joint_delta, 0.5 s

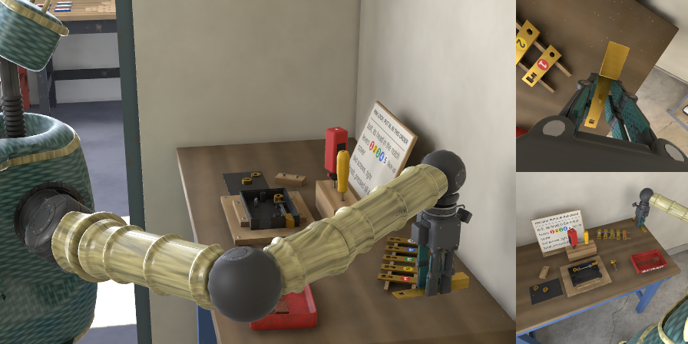R joints 136 77 52 92 -81 -97 27, 662 -661 70, 1 0 -100, -25 -97 0, 24. Torso joints 465. Base. Camera -382 -1690 852, 49 79 -36, 85 -53 0

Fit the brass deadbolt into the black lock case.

R513464519614542498856494 T499 B500500500
